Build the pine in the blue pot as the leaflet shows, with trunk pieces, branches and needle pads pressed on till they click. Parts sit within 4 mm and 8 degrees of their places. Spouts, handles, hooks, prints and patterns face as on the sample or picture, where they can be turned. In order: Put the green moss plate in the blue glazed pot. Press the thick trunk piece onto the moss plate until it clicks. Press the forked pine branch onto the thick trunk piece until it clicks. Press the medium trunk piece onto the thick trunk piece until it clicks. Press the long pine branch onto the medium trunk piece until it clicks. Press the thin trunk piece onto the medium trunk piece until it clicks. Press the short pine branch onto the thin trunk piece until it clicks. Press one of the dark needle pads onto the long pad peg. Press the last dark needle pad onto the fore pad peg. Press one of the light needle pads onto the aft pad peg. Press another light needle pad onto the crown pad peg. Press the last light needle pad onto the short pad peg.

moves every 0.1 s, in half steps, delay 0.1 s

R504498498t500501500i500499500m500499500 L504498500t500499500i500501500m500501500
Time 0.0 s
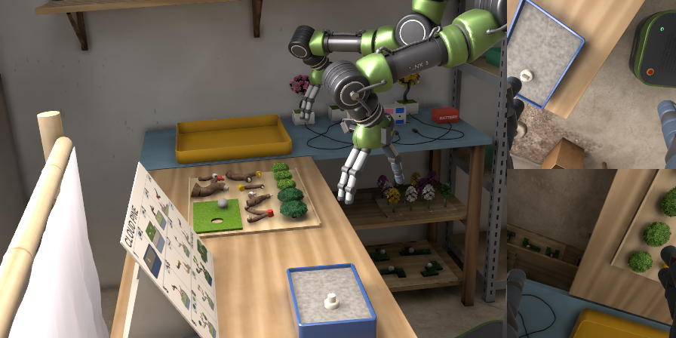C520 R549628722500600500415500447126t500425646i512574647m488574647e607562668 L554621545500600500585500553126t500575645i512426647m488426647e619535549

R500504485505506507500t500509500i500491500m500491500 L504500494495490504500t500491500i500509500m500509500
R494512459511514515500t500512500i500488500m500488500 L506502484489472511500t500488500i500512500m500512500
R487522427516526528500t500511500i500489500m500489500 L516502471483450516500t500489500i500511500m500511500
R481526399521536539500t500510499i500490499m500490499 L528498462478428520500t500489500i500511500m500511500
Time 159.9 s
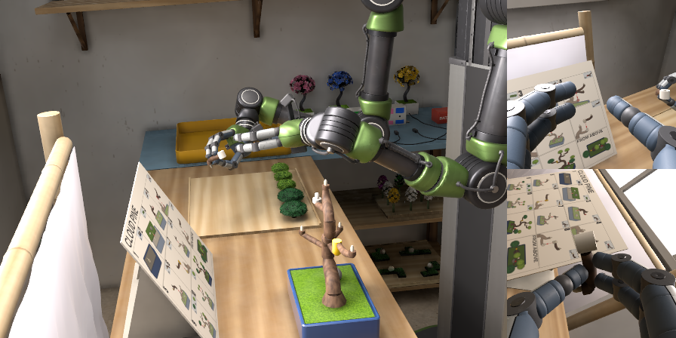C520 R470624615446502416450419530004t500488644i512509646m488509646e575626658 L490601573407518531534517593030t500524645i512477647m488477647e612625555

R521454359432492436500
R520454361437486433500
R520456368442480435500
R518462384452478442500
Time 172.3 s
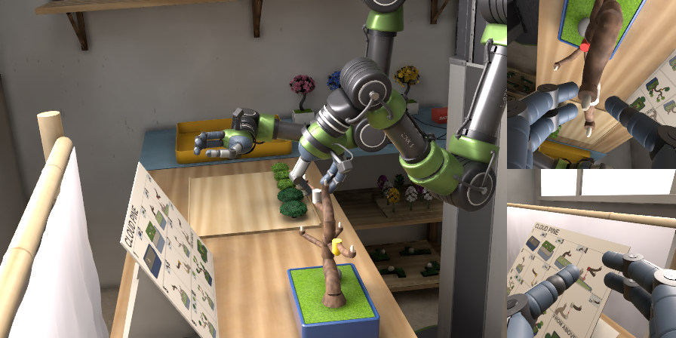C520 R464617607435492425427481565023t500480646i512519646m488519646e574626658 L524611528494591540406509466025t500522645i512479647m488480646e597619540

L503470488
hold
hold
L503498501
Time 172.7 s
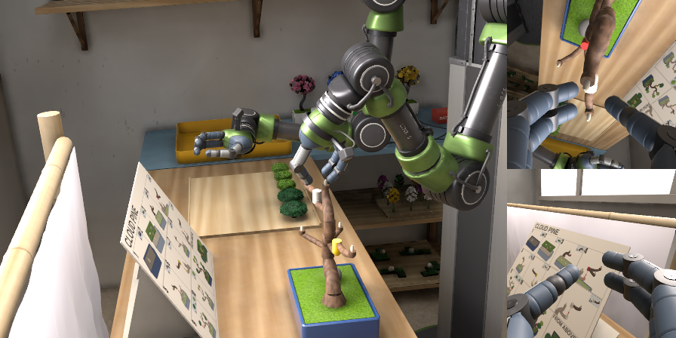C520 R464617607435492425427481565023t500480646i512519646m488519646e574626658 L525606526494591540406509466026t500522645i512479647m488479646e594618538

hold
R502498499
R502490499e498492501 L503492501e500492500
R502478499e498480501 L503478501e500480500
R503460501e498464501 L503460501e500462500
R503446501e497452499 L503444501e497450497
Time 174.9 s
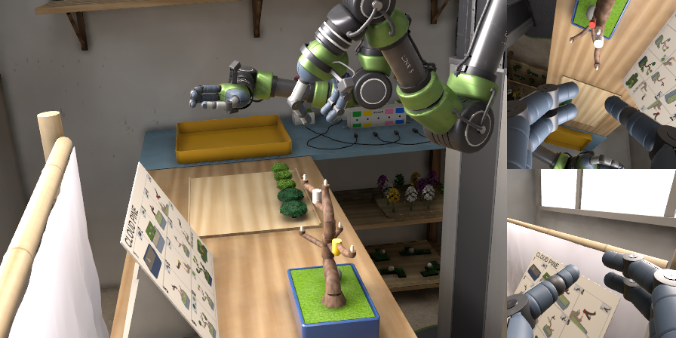C520 R464587606435492425427481565023t500480646i512519646m488519646e574596658 L525576526494591540406509466026t500522645i512479647m488479646e594588538

R513522505509500490500t500496500i500505500m500504500 L521508487503494501500
R525548509519500479500t500487500i500513500m500513500 L540522470506486500500
R542578517533500464500t500480500i500521500m500521500 L562538452511476495500
R552596521540500457500t500475500i500526500m500526500 L578548439515470494500
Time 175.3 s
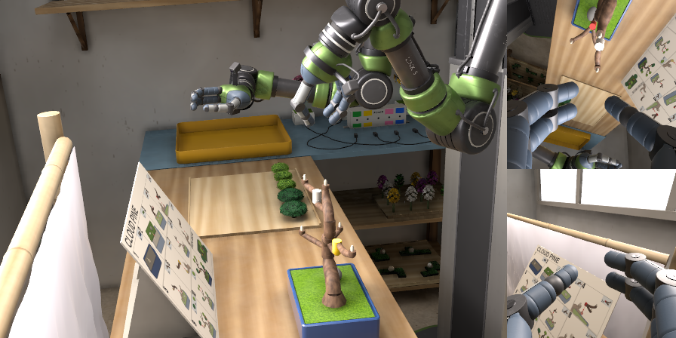C520 R466592607435502424425482564037t500472646i512526647m488526646e577596658 L528578523492590542408510462026t500522645i512479647m488479646e599590538

R559608532546504450500t500481500 L588554430517466493500
R560614540548508445500 L593558428518464492500
R561612548548512443500 L595560427518462492500
R563610552547514441500 L595560427518462492500
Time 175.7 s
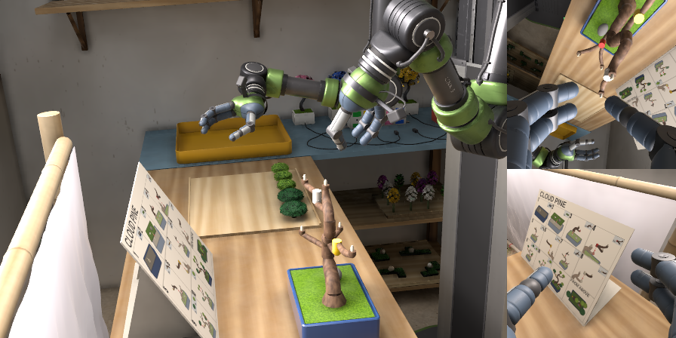C520 R476612613439540432423488562080t500451646i512548647m488548646e583596658 L543588511487586549418518446026t500522645i512479647m488479646e612594540

R566608554547518441500 L595560427517462493500
R570606557545520442500 L593560428517464493500
R575602560544522445500 L593558428517464493500
R579598560542522445500 L590556431517466493500
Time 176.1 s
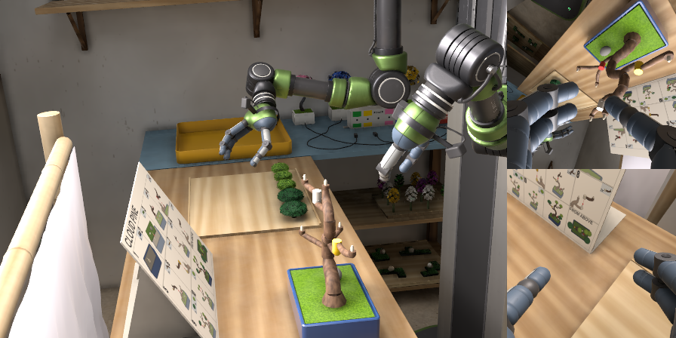C520 R488631623453575453427497568081t500450646i512549647m488548646e587596658 L558598499478581555433528431026t500522645i512479647m488479646e620595543

R585594558543520447500 L579548441514470492500
R588590559541520448500 L563540454510476493500
R592582559540518451500 L538524471507484495500
R591574557536518452500 L519512488
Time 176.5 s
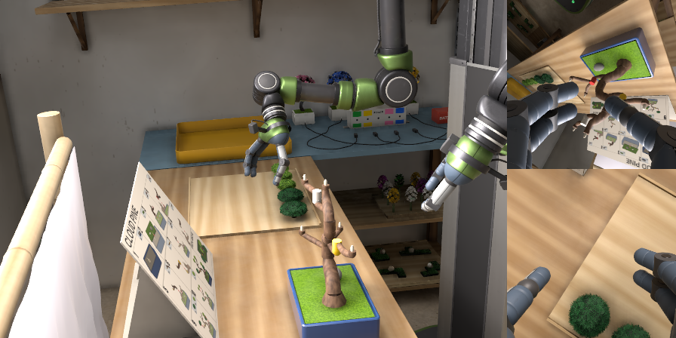C520 R505650635479596482437501577081t500450646i512549647m488549646e591596658 L572607488471577557448537423026t500522645i512479647m488479646e623595543

R584562549533514460500
R571548540525512468500
R546528526516506480500 L501498502
hold
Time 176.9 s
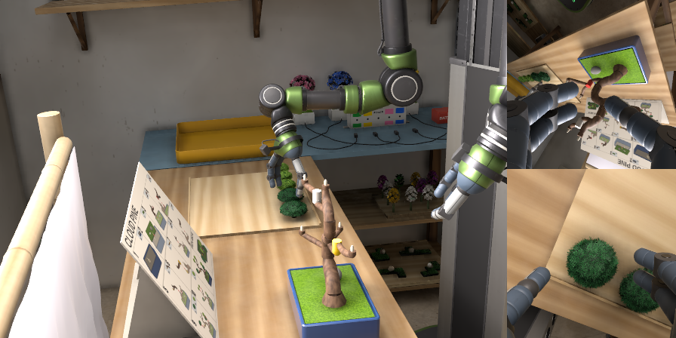C520 R517659642497600498442500582081t500450646i512549647m488549646e594596658 L572607488470577557449538423026t500522645i512479647m488479646e623595543

hold
hold
hold
hold
R500512500
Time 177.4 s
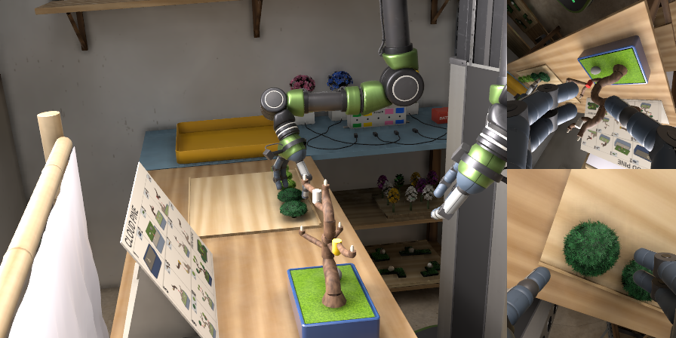C520 R518660643500600500443500582081t500450646i512549647m488549646e594596658 L572607488471577557449538423026t500522645i512479647m488479646e623595543

R499526498500502500500
R497540499
R497544499
R498544501500500500500
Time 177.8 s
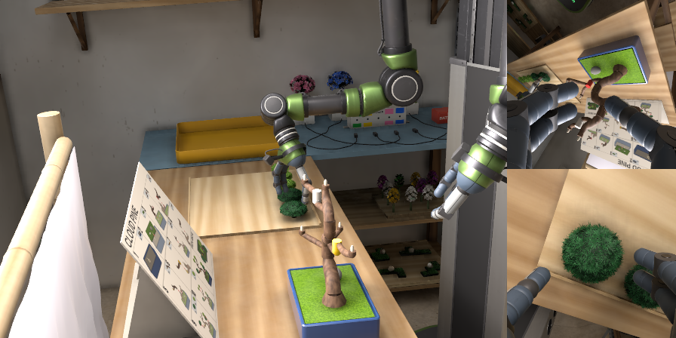C520 R518665643500600500443500582081t500450646i512549647m488549646e593596658 L572607488471577557449538423026t500522645i512479647m488479646e623595543

R500538500t500503499i500496500m500495500
R501532502t500504499i500495500
R503524501t500504500i500495500m500495500
R503516501t500505500i500495500m500495500
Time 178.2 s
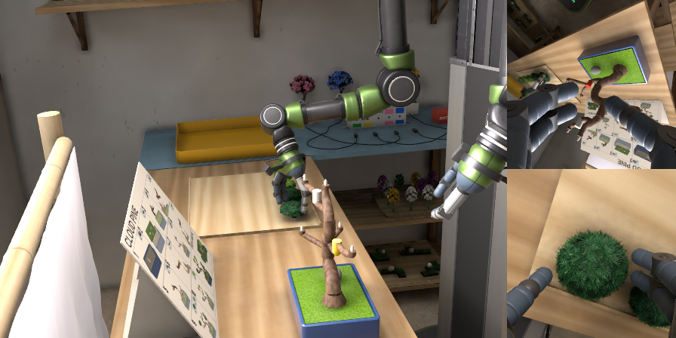C520 R518671642500600500443500582074t500454645i512545646m488544646e591596658 L572607488471577557449538423026t500522645i512479647m488479646e623595543

Rt500506500i500495500m500495500
Rt500505500i500495500m500495500
Rt500505500i500495500m500495500
Rt500501500i500495500m500499500
Ri500499500
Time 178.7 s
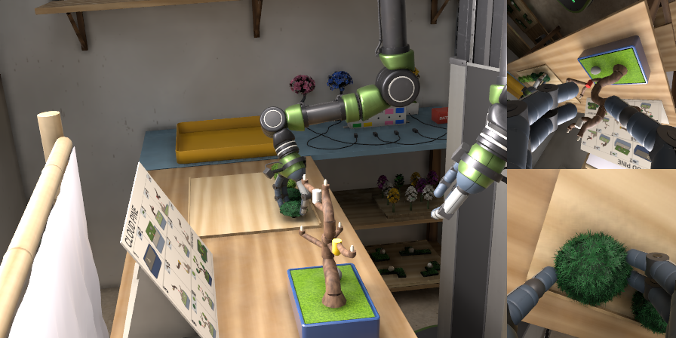C520 R518672642500600500443500582065t500458645i512539647m488540646e591596658 L572607488471577557449538423026t500522645i512479647m488479646e623595543

Rt500513498i500491499m500490499
R501498502t500526494i500482497m500481497
R501490502t500535490i500474495m500473495
R501478502i500474494m500473494
R501460502i500472494m500471494
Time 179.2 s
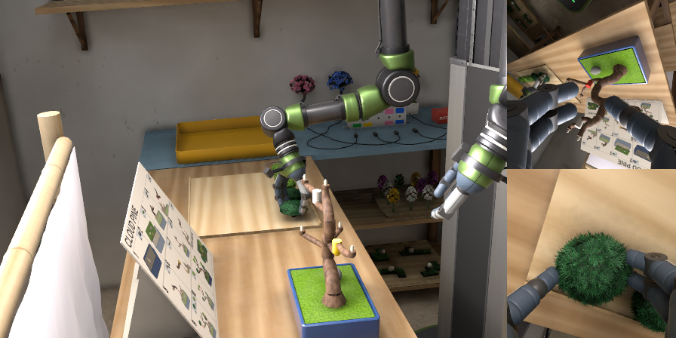C520 R518670642500600500443500582060t500462644i512538646m488539646e592596658 L572607488471577557449538423026t500522645i512479647m488479646e623595543

R501446502
R503436501
R503438501
R502456499
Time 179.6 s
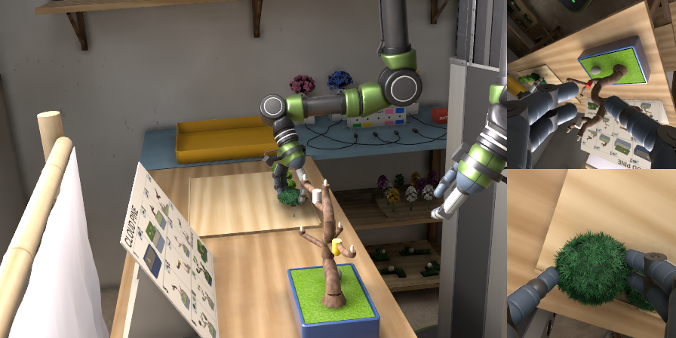C520 R518661642500600500443500582060t500462644i512538647m488539646e593596658 L572607488471577557449538423026t500522645i512479647m488479646e623595543

R500478500
hold
hold
hold
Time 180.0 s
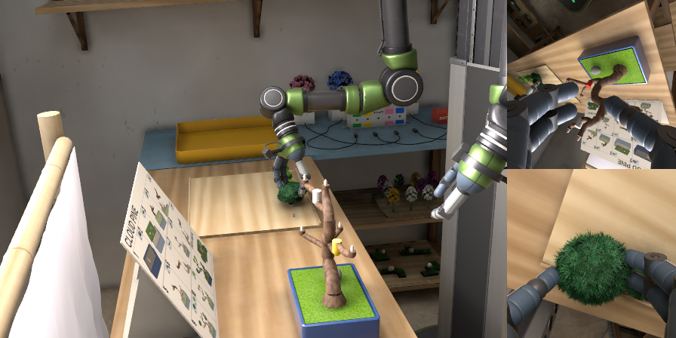C520 R518659642500600500443500582060t500462644i512538647m488539646e593596658 L572607488471577557449538423026t500522645i512479647m488479646e623595543

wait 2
R492492475504504500500
R482484447509506501500
R472472412514508503500
R469464390517510504500
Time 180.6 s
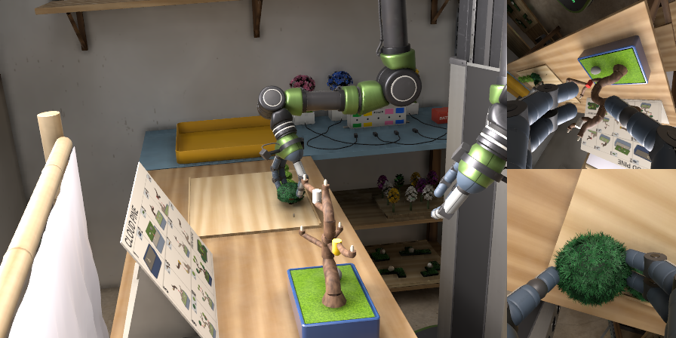C520 R515656635500600505446496584060t500462644i512538647m488539646e591596659 L572607488471577557449538423026t500522645i512479647m488479646e623595543

R466456373517512504500
R465452365515514505500
R466450362510514504500
R468448362509514505500
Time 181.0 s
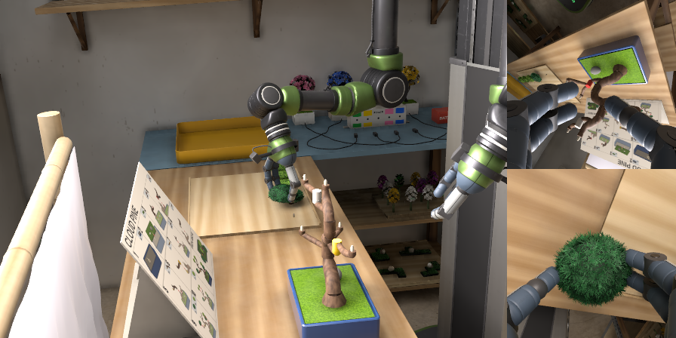C520 R509649613498599515452486587060t500462644i512538647m488539646e579596657 L572607488471577557449538423026t500522645i512479647m488479646e623595543

R472446362507512506500
R475444363507512506500
R477444362505512507500
R479444363502512506500
